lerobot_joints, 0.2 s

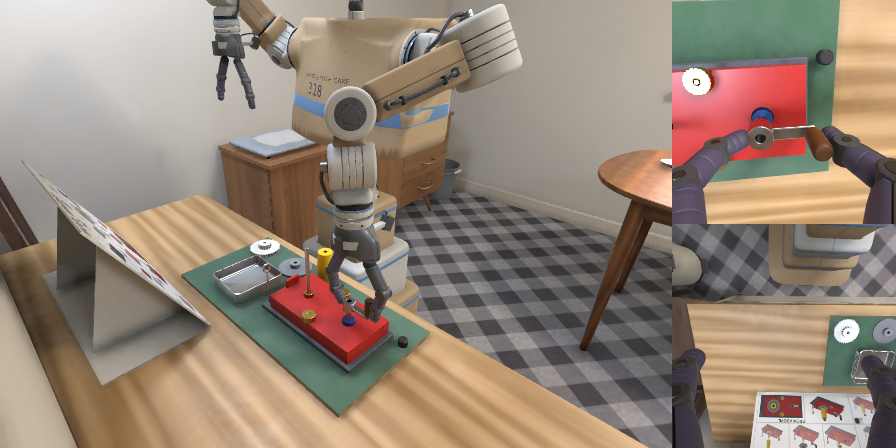R joints 143 21 -104 120 -69 45 101, 288 -152 338, 0 0 -100, 0 100 0, 126, tips 0 -74 146, 0 74 147. L joints 106 44 -126 88 -68 8 44, 424 410 100, 1 8 -100, -3 100 8, 57, tips 0 38 146, 0 -36 146. Torso joints 504. Base. Camera 801 765 522, -60 -65 -47, -73 68 0
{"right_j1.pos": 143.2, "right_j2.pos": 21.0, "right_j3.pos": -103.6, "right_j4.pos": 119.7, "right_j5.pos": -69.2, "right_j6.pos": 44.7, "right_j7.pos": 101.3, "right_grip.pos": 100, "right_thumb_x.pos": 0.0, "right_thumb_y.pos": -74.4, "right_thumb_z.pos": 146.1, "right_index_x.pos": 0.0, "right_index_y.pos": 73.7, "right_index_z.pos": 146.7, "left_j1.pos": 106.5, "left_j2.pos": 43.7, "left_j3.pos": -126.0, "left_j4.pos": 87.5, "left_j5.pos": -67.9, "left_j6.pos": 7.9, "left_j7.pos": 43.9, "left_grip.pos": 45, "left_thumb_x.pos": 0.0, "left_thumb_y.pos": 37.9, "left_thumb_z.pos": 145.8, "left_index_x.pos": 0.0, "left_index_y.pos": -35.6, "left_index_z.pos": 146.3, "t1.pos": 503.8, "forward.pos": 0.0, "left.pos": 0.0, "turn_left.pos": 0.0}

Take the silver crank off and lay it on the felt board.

{"right_j1.pos": 143.2, "right_j2.pos": 20.9, "right_j3.pos": -103.7, "right_j4.pos": 119.6, "right_j5.pos": -69.2, "right_j6.pos": 44.7, "right_j7.pos": 101.2, "right_grip.pos": 100, "right_thumb_x.pos": 0.0, "right_thumb_y.pos": -74.4, "right_thumb_z.pos": 146.1, "right_index_x.pos": 0.0, "right_index_y.pos": 73.6, "right_index_z.pos": 146.8, "left_j1.pos": 109.0, "left_j2.pos": 44.0, "left_j3.pos": -126.3, "left_j4.pos": 87.0, "left_j5.pos": -69.4, "left_j6.pos": 10.2, "left_j7.pos": 37.6, "left_grip.pos": 33, "left_thumb_x.pos": 0.0, "left_thumb_y.pos": 22.3, "left_thumb_z.pos": 143.0, "left_index_x.pos": 0.0, "left_index_y.pos": -12.8, "left_index_z.pos": 141.3, "t1.pos": 503.8, "forward.pos": -0.1, "left.pos": 0.0, "turn_left.pos": 0.0}
